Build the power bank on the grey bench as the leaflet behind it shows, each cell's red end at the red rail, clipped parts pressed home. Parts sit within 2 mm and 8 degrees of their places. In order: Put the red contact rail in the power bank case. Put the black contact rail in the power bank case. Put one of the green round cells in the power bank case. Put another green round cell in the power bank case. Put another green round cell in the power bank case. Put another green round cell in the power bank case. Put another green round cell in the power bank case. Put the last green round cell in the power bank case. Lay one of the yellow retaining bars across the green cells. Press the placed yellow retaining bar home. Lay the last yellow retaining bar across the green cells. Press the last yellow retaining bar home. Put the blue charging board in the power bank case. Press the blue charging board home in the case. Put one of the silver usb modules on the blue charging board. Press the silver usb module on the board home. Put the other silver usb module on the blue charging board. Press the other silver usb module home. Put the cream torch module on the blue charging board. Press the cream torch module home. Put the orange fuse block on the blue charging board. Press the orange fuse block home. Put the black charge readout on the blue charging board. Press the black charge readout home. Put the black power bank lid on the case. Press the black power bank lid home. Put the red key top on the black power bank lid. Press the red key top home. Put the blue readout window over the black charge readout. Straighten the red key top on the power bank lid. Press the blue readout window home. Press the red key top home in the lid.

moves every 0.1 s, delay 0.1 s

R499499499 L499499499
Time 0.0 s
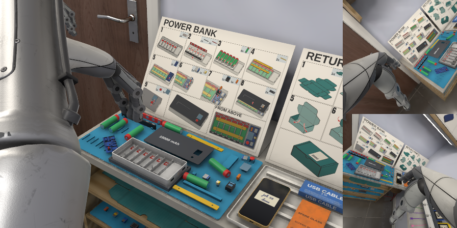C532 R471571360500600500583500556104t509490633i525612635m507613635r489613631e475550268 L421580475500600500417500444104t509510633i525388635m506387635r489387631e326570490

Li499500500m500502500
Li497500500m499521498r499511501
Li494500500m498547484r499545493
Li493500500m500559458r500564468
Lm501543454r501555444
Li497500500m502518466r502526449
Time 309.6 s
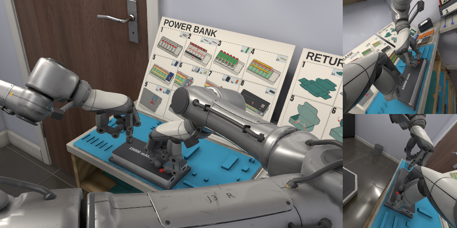C532 R495640414488599495422494562003t517537622i519565623m507547580r489543571e547572321 L473630430526597504405526484000t523452587i519448635m506453580r489456571e355599458

hold
hold
hold
R500498499t500502500i500497500
Rt500504500i500496500
Ri500496500
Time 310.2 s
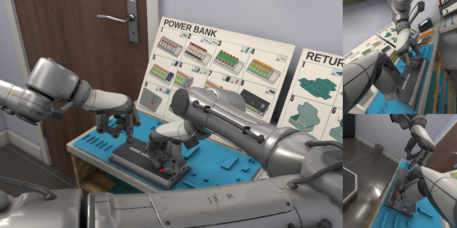C532 R495640414488599495422494562003t517537622i519565623m507547580r489543571e547573321 L473630430526597504405526484000t523452587i519448635m506453580r489456571e355599458

Rt501504500i501495500
Rt501504500i501495500
Rt501504500i499500500
Rt500502499i500497498
Rt500505497i501494496m500500497r500501497
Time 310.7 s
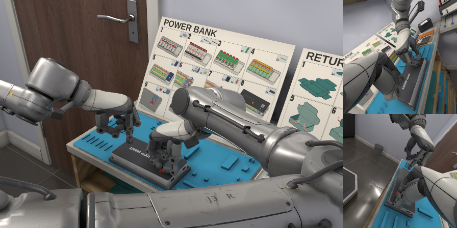C532 R495640414488599495422494562000t518541623i519561624m507547580r489543571e547572321 L473630430526597504405526484000t523452587i519448635m506453580r489456571e355599458

Rt501508497i502490495r500500497
Rt501508497i502491495m500500496r500500497
Rt501509497m500500497r500500497
Rt501508497m500500497r500500497
Rt501508497m500500497r500500497
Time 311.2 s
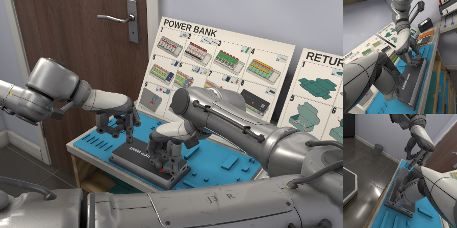C532 R495640414488599495422494562000t518541622i519561624m507547575r489544567e547572321 L473630430526597504405526484000t523452587i519448635m506453580r489456571e355599458

Rt501508497m500500497r500501497
hold
Rt501508497m500500497r500501497
hold
Rt501508497m500500497r500501498
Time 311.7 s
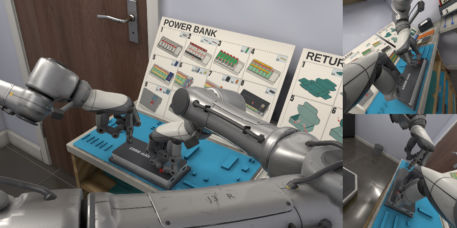C532 R495640414488599495422494562000t518541622i519561624m507547571r489545562e547572321 L473630430526597504405526484000t523452587i519448635m506453580r489456571e355599458

hold
Rt501508497m500501498r500501499
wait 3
R499499499
R499498499
R499497499
hold
R499496499
R500495499
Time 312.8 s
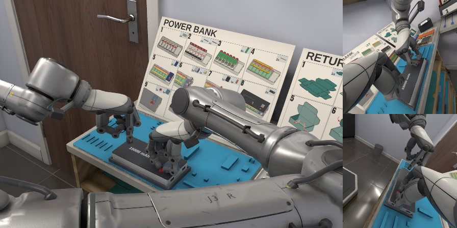C532 R495640414488599495422494562000t518541622i519561624m507548568r489546561e547572321 L473630430526597504405526484000t523452587i519448635m506453580r489456571e355599458

R500495499
hold
R499497499
hold
hold
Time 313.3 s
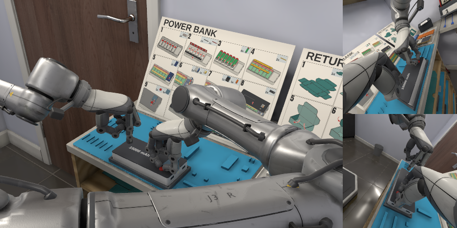C532 R495639414488599495422494562000t518541622i519561624m507548568r489546561e547572321 L473630430526597504405526484000t523452587i519448635m506453580r489456571e355599458

hold
R500497499
R500496499
R500495499
hold
